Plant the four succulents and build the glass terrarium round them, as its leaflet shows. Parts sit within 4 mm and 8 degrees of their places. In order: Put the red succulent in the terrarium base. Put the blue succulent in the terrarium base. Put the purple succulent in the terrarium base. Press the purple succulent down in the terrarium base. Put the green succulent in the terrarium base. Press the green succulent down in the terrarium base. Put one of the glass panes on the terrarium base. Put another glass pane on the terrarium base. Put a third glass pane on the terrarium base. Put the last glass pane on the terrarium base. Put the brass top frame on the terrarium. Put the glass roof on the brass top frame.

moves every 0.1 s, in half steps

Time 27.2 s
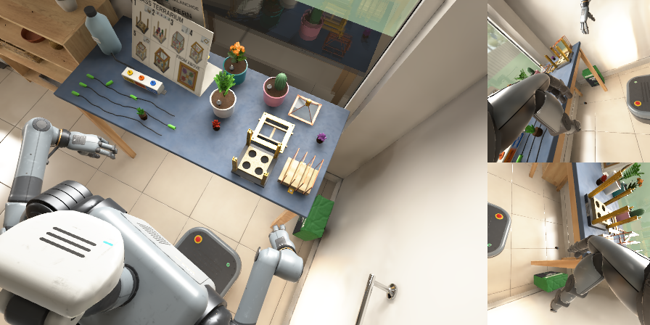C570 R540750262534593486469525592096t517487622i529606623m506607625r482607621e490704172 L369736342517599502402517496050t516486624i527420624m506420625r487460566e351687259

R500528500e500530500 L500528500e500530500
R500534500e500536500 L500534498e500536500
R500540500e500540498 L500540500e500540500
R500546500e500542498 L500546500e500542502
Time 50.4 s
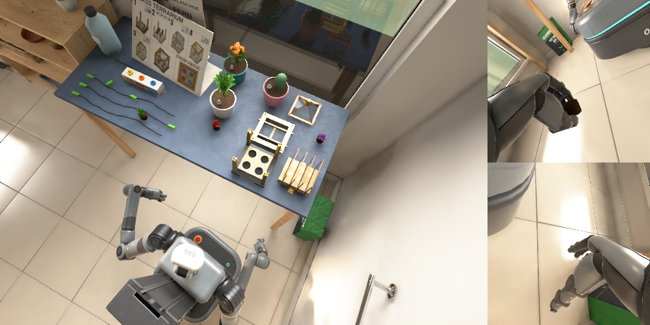C570 R540945262534593486469525592096t517487622i529606623m506607625r482607621e490900172 L369932343514599509401513507027t516475623i525431624m506434624r486457556e349880259

R500490500e500490500 L500490500e500490500
R500482500e500480500 L500482500e500482500
R500478500e500474500 L500476500e500474500
R500472500e500470500 L500472500e500470500
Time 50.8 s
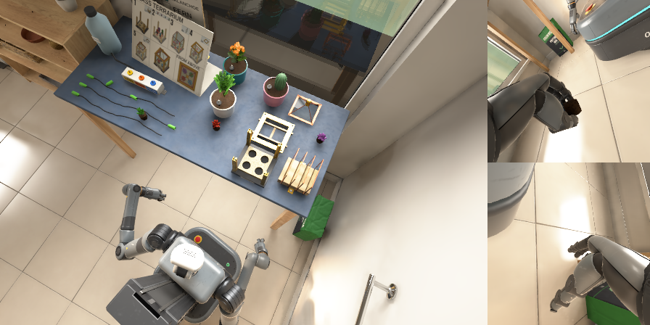C570 R540942262534593486469525592096t517487622i529606623m506607625r482607621e490897172 L369928343514599509401513507027t516475623i525431624m506434624r486457556e349876259

R500464500e500464500 L500464500e500464500
R500458500e500460500 L500458500e500460500
R500454500e500458500 L500454500e500458500
R500448500e502458500 L500448500e498456498
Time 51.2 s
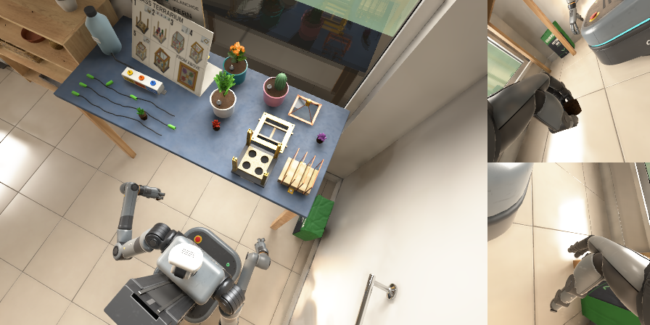C570 R540933262534593486469525592096t517487622i529606623m506607625r482607621e490888172 L369919343514599508401513507027t516475623i525431624m506434624r486457556e349868259

R500450500e502458500 L500450500e498456498
R500456500e500460500 L500454500t503485497e500458500
R500460500e500460500 L500458500e500460500
R500464500e500460500 L500462500e500460500
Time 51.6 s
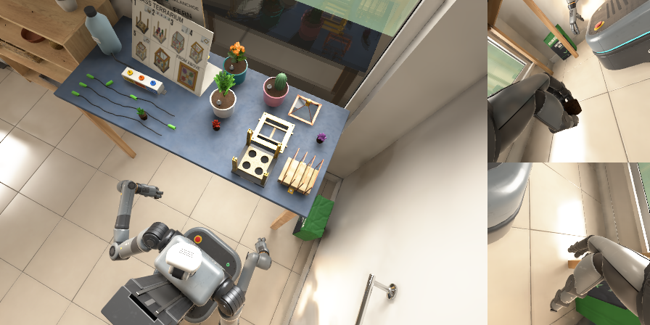C570 R540923262534593486469525592096t517487622i529606623m506607625r482607621e490879172 L369909343514599508401513507027t517476623i525431624m506434624r486457556e349859258

R500462500e500460500 L500462500e500460500
R500458500e500460500 L500460500e500460500
R500460500e500460500 L500460500e500460500
R500460500e500460500 L500458500e500460500
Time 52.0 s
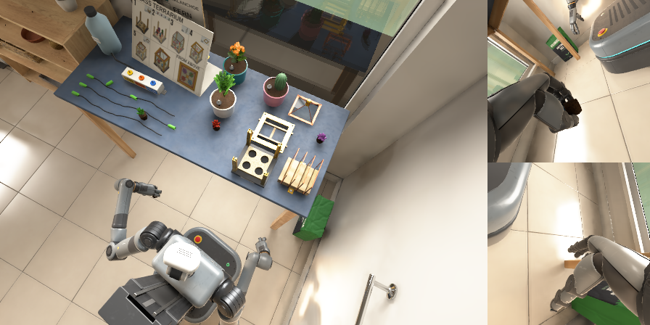C570 R540914262534593486469525592096t517487622i529606623m506607625r482607621e490871172 L369900343514599509401513507027t518476624i525431624m506434624r486457556e349850258

R500460500e500460500 L500460500e500460500
R500462500e500460500 L500462500e500460500
R500462500e500460500 L500462500e500460500
R500462500e500460500 L500460500t501485497e500460500
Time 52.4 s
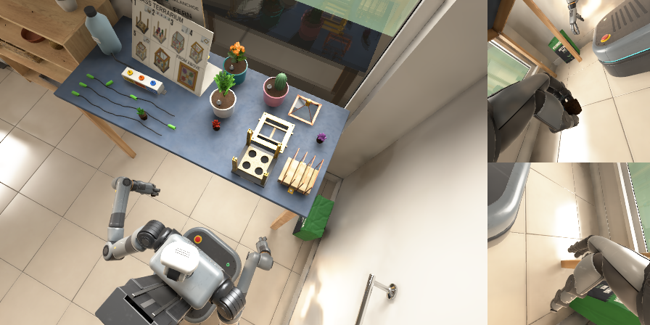C570 R540905262534593486469525592096t517487622i529606623m506607625r482607621e490862172 L369892343514599509401513507027t518476624i525431624m506434624r486457556e349841258

R500460500e500460500 L500460500e500460500
R500460500e500460500 L500460500e502460500
R500456500e500458500 L500458500e500460500
R500458500e500458500 L500458500e500458500
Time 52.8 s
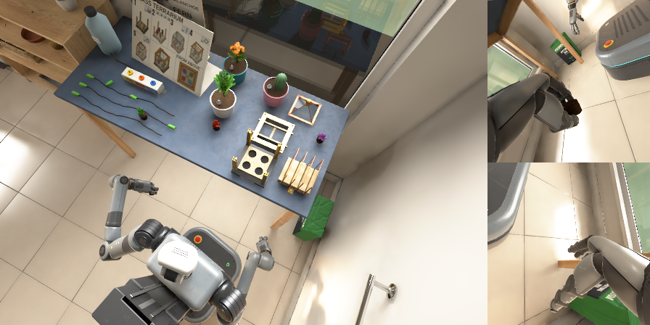C570 R540897262534593486469525592096t517487622i529606623m506607625r482607621e490853172 L369883343514599509401513507027t517476624i525432624m506434624r486457556e349833258

R500460500e500458500 L500458500e500458500
R500462500e500458500 L500460500e500460500
R500460500e500458500 L500460500e500460500
R500456500e500458500 L500458500e500458500
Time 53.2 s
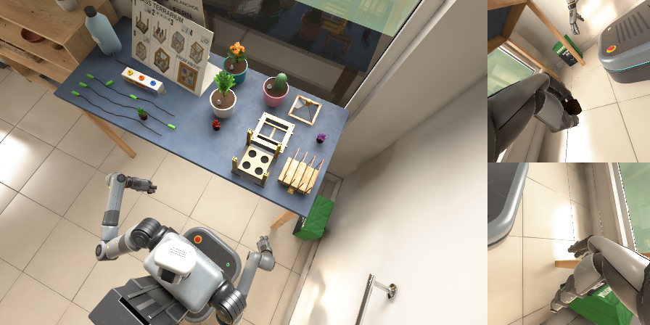C570 R540888262534593486469525592096t517487622i529606623m506607625r482607621e490844172 L369874343514599508401513507027t517476624i525432624m506434624r486457556e349824259

R500458500e500458500 L500458500e500458500
R500458500e500458500 L500456500t500485496m500506498e500458500
R500460500e500458500 L500458500e500458500
R500458500e500458500 L500458500e500458500
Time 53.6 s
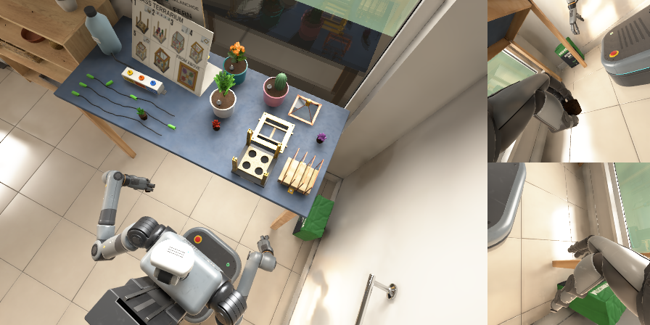C570 R540879262534593486469525592096t517487622i529606623m506607625r482607621e490835172 L369865343514599509401513507027t516476624i525432624m506434624r486457556e349815259

R500456500e500458500 L500458500e500458500
R500456500e500458500 L500456500e500458500
R502458500e500458500 L500458500e500458500
R502460500e500458500 L500458500e500458500
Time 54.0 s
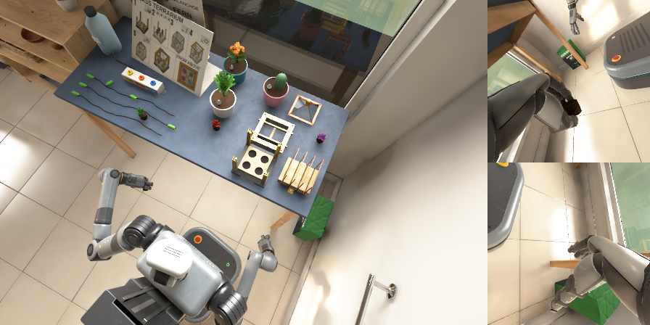C570 R540869262534593486469525592096t517487622i529606623m506607625r482607621e490826172 L369856343514599509401513507027t516476623i525432624m506434624r486457556e349805259

R500458500e500458500 L500458500e500458500
R500460500e498458500 L500460500e500458500
R500458500e498458500 L500458500e500458500
R500456500e500458500 L500456500e500458500
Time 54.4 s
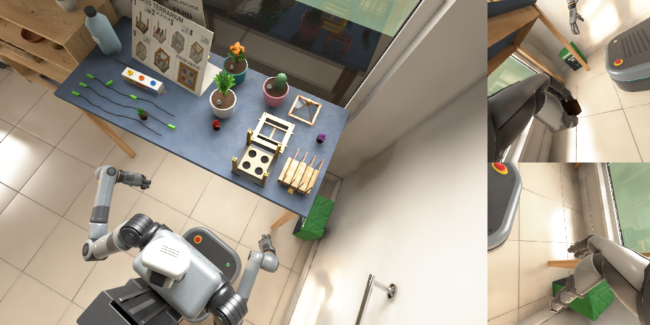C570 R540860262534593486469525592096t517487622i529606623m506607625r482607621e490817172 L369847343514599508401513507027t516476623i525432624m506434624r486457556e349796259

R500456500e500458500 L500456500e500458500
R500460500e500458500 L500458500e500458500
R500462500e500458500 L500460500e500458500
R500464500e500458498 L500464500e500460500
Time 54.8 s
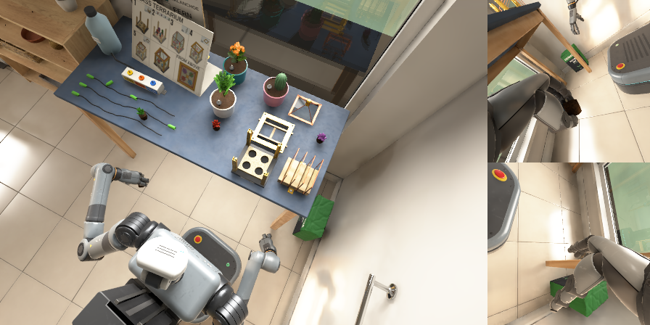C570 R540851262534593486469525592096t517487622i529606623m506607625r482607621e490808172 L369838343514599509401513507027t516476623i525432624m506434624r486457556e349787259

R500468500e498458498 L500468500t503485497e502462500
R500474500e498466500 L502474500e502468500
R500482500e498478500 L502482500e500478500
R500488500e500488500 L500488500e500488500
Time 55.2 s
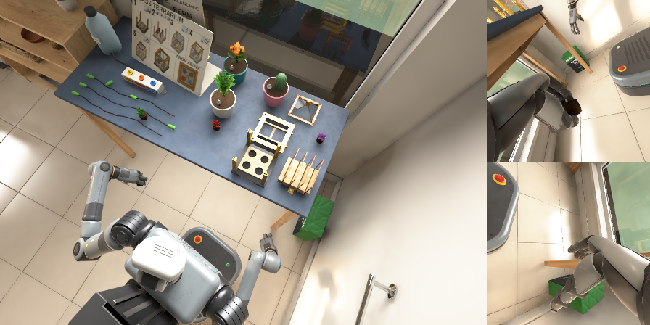C570 R540846262534593486469525592096t517487622i529606623m506607625r482607621e490801172 L369832343514599509401514507027t517476624i525432624m506434624r486457556e349780259

hold
hold
hold
R500496500
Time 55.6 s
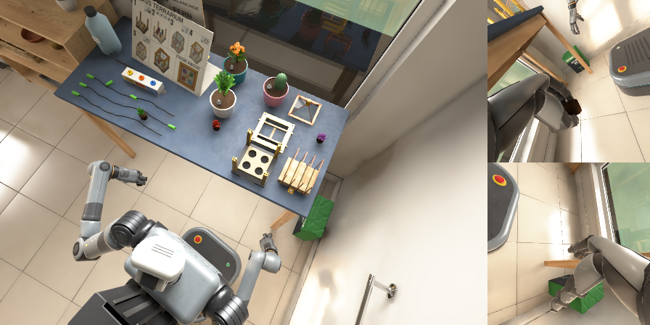C570 R540845262534593486469525592096t517487622i529606623m506607625r482607621e490800172 L369832343514599509401513507027t517476624i525432624m506434624r486457556e349780259

R500492500 L500492500
R500486500e500486500 L500486500e500486500
R500480500e498476500 L500480500e500476500
R500474500e498470500 L500474500e500472500
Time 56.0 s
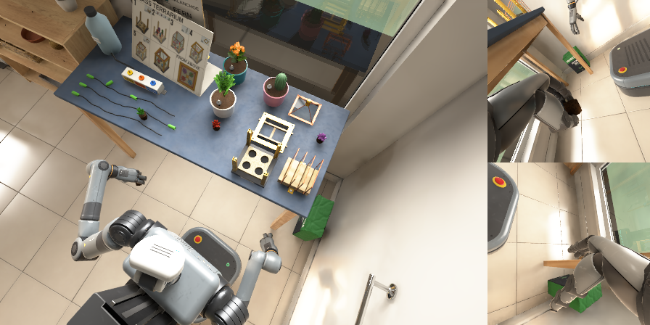C570 R540842262534593486469525592096t517487622i529606623m506607625r482607621e490797172 L369828343514599509401513507027t517476624i525432624m506434624r486457556e349777259

R500468498e500468500 L500468500e500468500
R500462500e500462498 L500460500e500462498
R500456500e500458500 L500454498e500458498
R500450500e502458500 L500450498t501485497e500456498
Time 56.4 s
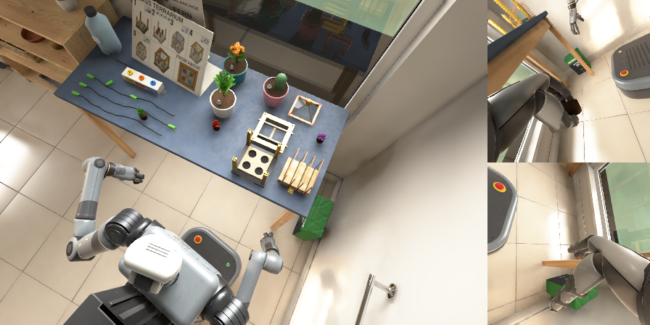C570 R540833262534593486469525592096t517487622i529606623m506607625r482607621e490790172 L369819343514599509401513507027t517476624i525432624m506434624r486457556e349769259

R500446500e502458500 L500448500e498456498
R500454500e500458500 L500454500e498456500
R500458500e500458500 L500456500e500458500
R500460500e500458500 L500458500e500458500
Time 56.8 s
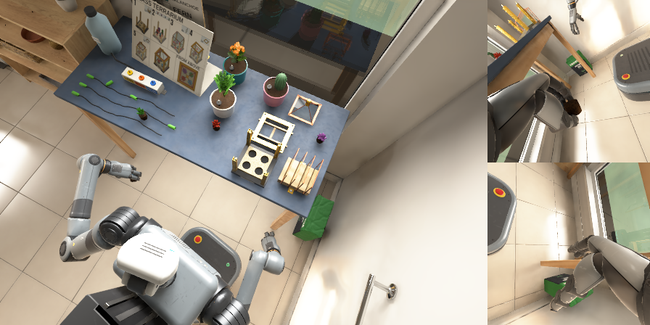C570 R540823262534593486469525592096t517487622i529606623m506607625r482607621e490780172 L369809343514599508401513507027t517476624i525432624m506434624r486457556e349760258

R500458500e500458500 L500458500e500458500
R500458500e500458500 L500458500e500458500
R500458500e500458500 L500458500e500458500
R500456500e500458500 L500456500e500458500
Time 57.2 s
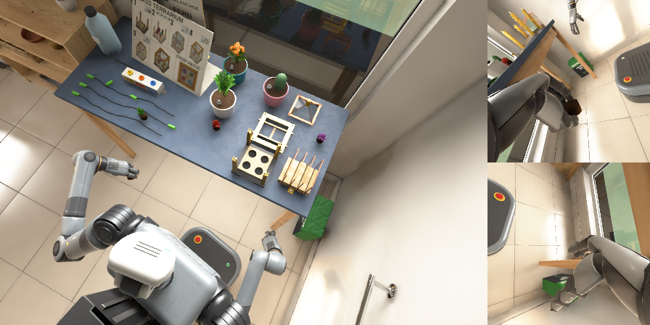C570 R540814262534593486469525592096t517487622i529606623m506607625r482607621e490771172 L369800343514599508401513507027t517476624i525432624m506434624r486457556e349751258

R500458500e500458500 L500458500e500458500
R500458500e500458500 L500456500e500458500
R500460500e500458500 L500458500e500458500
R500460500e500458500 L500460500e500458500
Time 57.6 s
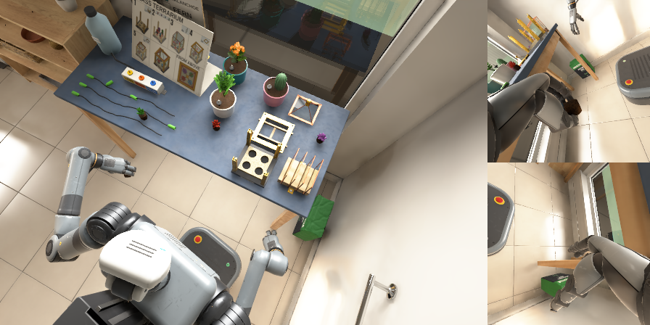C570 R540805262534593486469525592096t517487622i529606623m506607625r482607621e490762172 L369791343514599509401513507027t517476624i525432624m506434624r486457556e349742258

R500458500e500458500 L500458500e500458500
R500456500e500458500 L500458500e500458500
R500458500e500458500 L500458500e500458500
R500460500e500458500 L500460500e500460500
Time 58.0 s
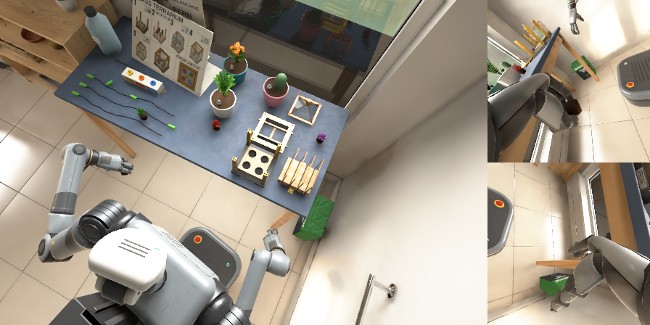C570 R540795262534593486469525592096t517487622i529606623m506607625r482607621e490753172 L369782343514599509401513507027t517476624i525432624m506434624r486457556e349733258

R500458500e500458500 L500456500e500458500
R500458500e500458500 L500458500e500458500
R502460500e500458500 L500460500e500458500
R502458500e500458500 L500458500e500458500
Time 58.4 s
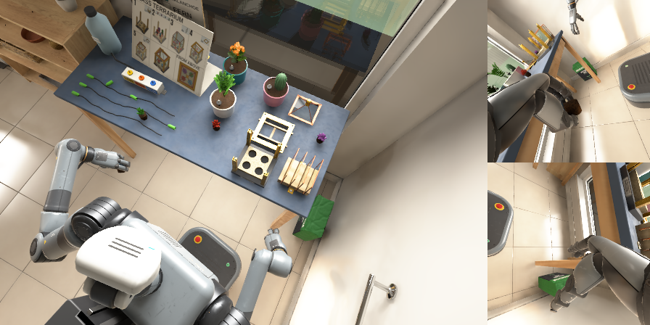C570 R540787262534593486469525592096t517487622i529606623m506607625r482607621e490744172 L369773343514599509401513507027t517476624i525432624m506434624r486457556e349724259

R500458500e500458500 L500458500e500458500
R500456500e500458500 L500456500e500458500
R500456498e500458500 L500456500e500458500
R500458500e500458500 L502458500e500458500
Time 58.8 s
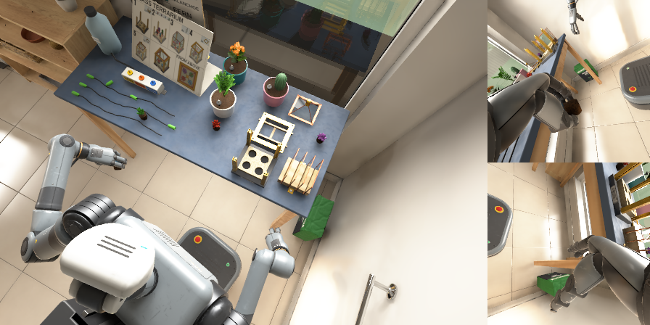C570 R540777262534593486469525592096t517487622i529606623m506607625r482607621e490735172 L369764343514599509401513507027t517476624i525432624m506434624r486457556e349714259

R500460500e500458500 L502460500e500458500
R500460500e500458500 L500458500e500458500
R500460500e500458500 L500458500e500458500
R500458500e500458500 L500458500e500458500
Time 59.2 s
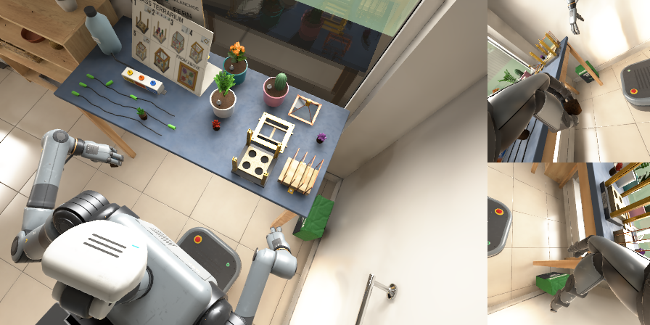C570 R540768262534593486469525592096t517487622i529606623m506607625r482607621e490726172 L369755343514599508401513507027t517476624i525432624m506434624r486457556e349705259

R500456500e500458500 L500456500e500458500
R500456500e500458500 L500456500e500458500
R500458500e500458500 L500458500e500458500
R500458500e500458500 L500458500e500458500
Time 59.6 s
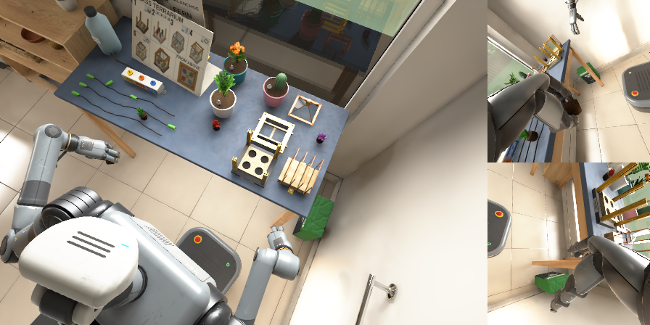C570 R540760262534593486469525592096t517487622i529606623m506607625r482607621e490717172 L369747343514599509401513507027t517476624i525432624m506434624r486457556e349696259

R500460500e500458500 L500458500e500458500
R500460500e500458500 L500460500e500458500
R500462498e498458500 L500462500e500458500
R500468498e498458500 L500468500e502462500
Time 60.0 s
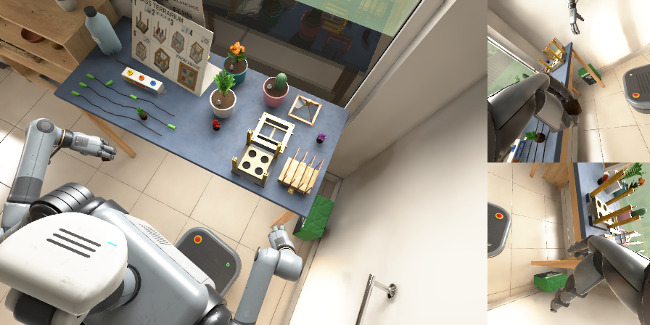C570 R540751262534593486469525592096t517487622i529606623m506607625r482607621e490708172 L369737343514599509401513507027t517476624i525432624m506434624r486457556e349687259

R500476500e498466500 L500474500e502468500
R500482500e500478500 L500482500e502478500
R500488500e500488500 L500488500e500488500
R500492500
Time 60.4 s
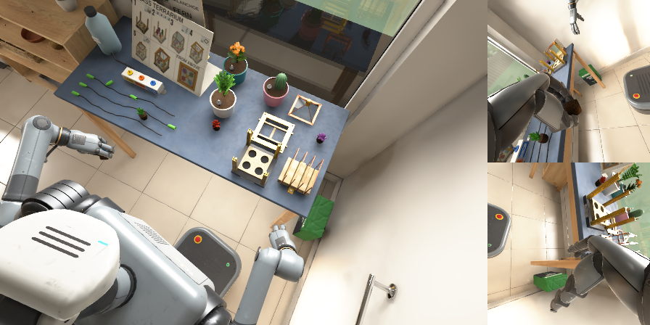C570 R540747262534593486469525592096t517487622i529606623m506607625r482607621e490702172 L369734343514599509401513507027t516476624i525432624m506434624r486457556e349682259

hold
hold
hold
R512478503504504502500 L524500506510504499500
R525456508506508506500 L551504515520508499500
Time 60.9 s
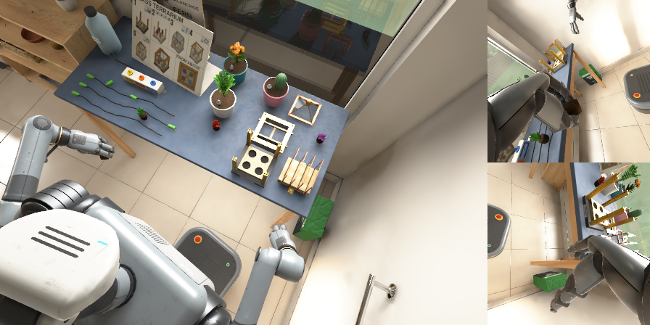C570 R541746262533593486470524592096t517487622i529606623m506607625r482607621e490702172 L371734344514598511401514508027t516476624i525432624m506434624r486457556e350683258

R535438512509510509500 L574506523528512500500
R541428513513512509500 L584506527532512500500
R543422513513512509500 L588506528536514498500
R543422513513514509500e529518538 L586508528536514496500
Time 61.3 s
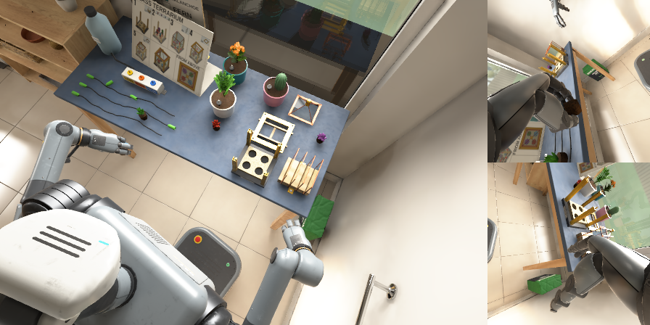C570 R549731265526596492476514596096t517487622i529606623m506607625r482607621e496705177 L388735350517593532403511520027t516476624i525432624m506434624r486457556e355688257

R543422513514514507500e529518544 L586508528534514494500
R541422515514514507500e533514544 L586508528534514494500
R543424515514514507500 L586508528536512492500
R547426517514514507500 L586508528536512492500
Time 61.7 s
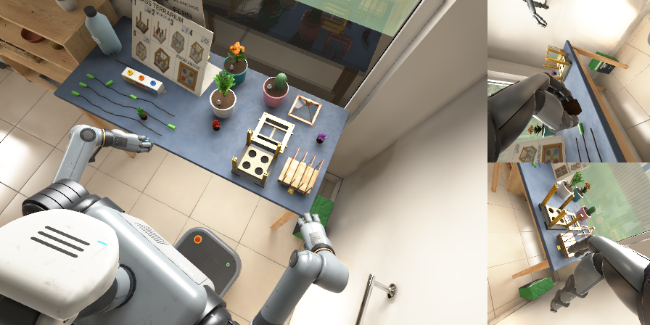C570 R556716268521598499485504599096t517487622i529606623m506607625r482607621e503708187 L404737356524583550405509531027t516476624i525432624m506434624r486457556e362694257

R551432519517516509500 L586510528534514492500
R554436523519518509500 L586510528533514490500
R558442528520520507500 L584510529533512490500
R562448532522522505500 L584512529531512488500
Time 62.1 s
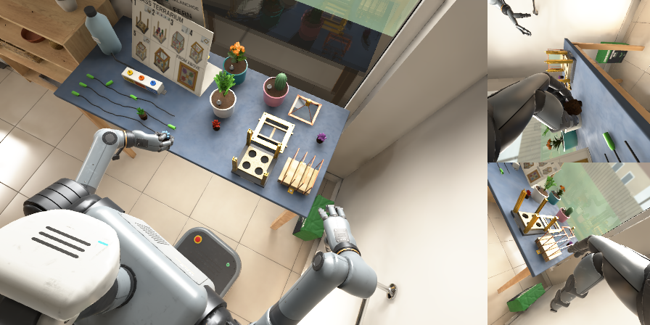C570 R569700274514598512499488599096t517487622i529606623m506607625r482607621e513709197 L426739364537564567410506544027t516476624i525432624m506434624r486457556e369700260

R564452532524522504500e525500550 L582516531531512488500
R560456532524522504500e521500549 L578524533529510488500
R550464527520518503500e518498537 L564542534519508491500e527520542
R535474520514514499500 L548558535510504495500e511512551
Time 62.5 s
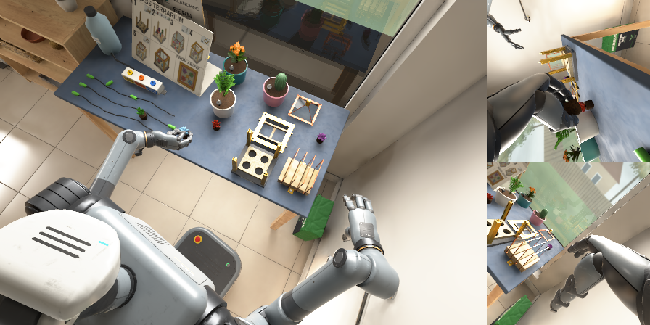C570 R581691281513596526515472595096t517487622i529606623m506607625r482607621e519709207 L443744371547546575414504552027t516476624i525432624m506434624r486457556e377706267

R519484511 L528558530e511510543
R504494504502502500500 L515546521502500500500e514508529
L507526508
hold
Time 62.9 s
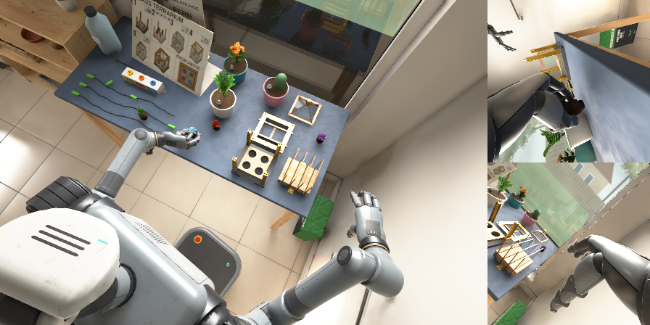C570 R584689282514595528518469593096t517487622i529606623m506607625r482607621e520708209 L447754376548544576415503552027t516476624i525432624m506434624r486457556e380707274

hold
hold
hold
L500510502
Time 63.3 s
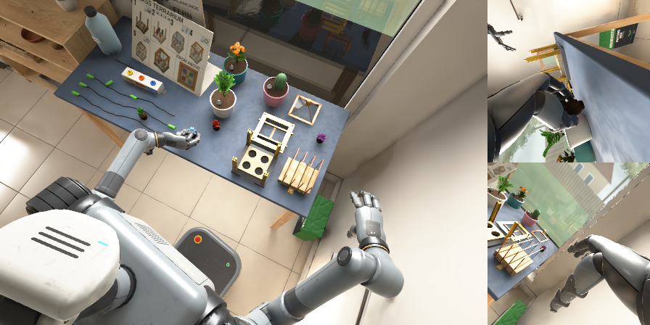C570 R584689282514595528518469593096t517487622i529606623m506607625r482607621e519708209 L447754376548544576415503552027t516476624i525432624m506434624r486457556e380707274

L502522502498502500500
L504526500
L502522500
L502516500
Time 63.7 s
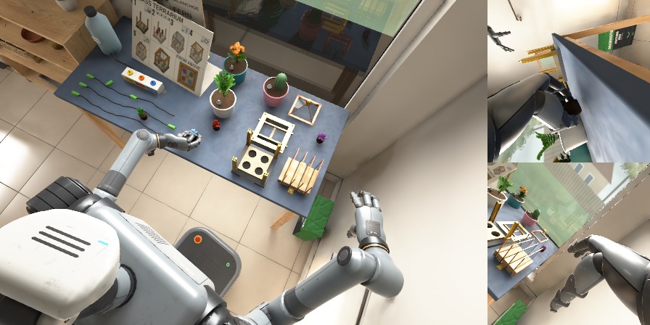C570 R584689282514595528518469593096t517487622i529606623m506607625r482607621e519708209 L448759376549545575415504553027t516476624i525432624m506434624r486457556e381708276

L500510500
L500504500
hold
hold
Lt500492498i500504499m500503499
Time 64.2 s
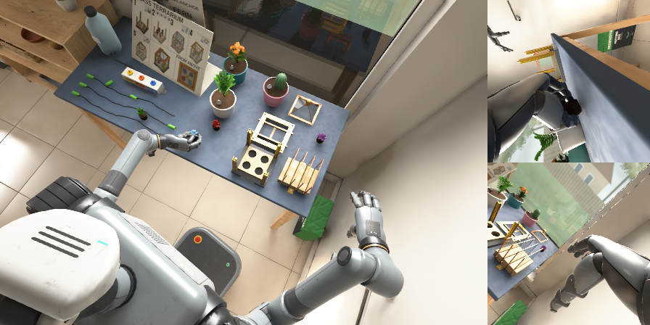C570 R584689282514595528518469593096t517487622i529606623m506607625r482607621e519708209 L448760376549545575415504553027t516476624i525432624m506434624r486457556e381708276

L498498500t500501500i500501500m500501500
Li500499500m500499500
Lt500501500i500498500m500498500
Lt500501500i500497500m500497500
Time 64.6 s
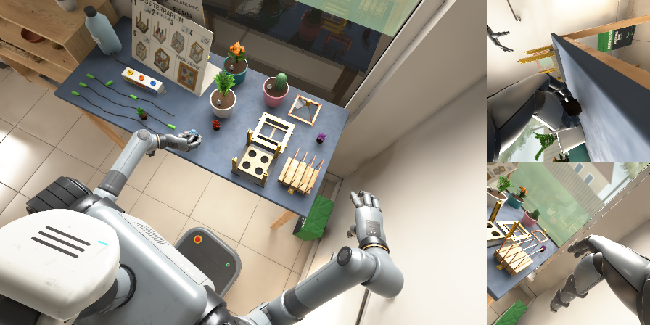C570 R584689282514595528518469593096t517487622i529606623m506607625r482607621e519708209 L448760376549545575415504553031t516478624i526430624m506432625r486457556e381708276

Lt500502500i500497500m500497500
Lt500508500i501492500m500491500r500502504
Lt500512500i501487500m500486500r500501505
Lt501512500i501488500m500486500r500501505
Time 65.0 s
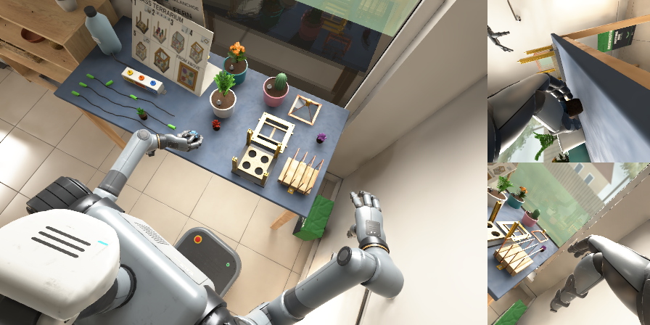C570 R584689282514595528518469593096t517487622i529606623m506607625r482607621e519708209 L448760376549545575415504553050t516486624i527420625m506421625r487458560e381708276

Lr500501506
hold
L498496496r500501504
L489484483r500501503
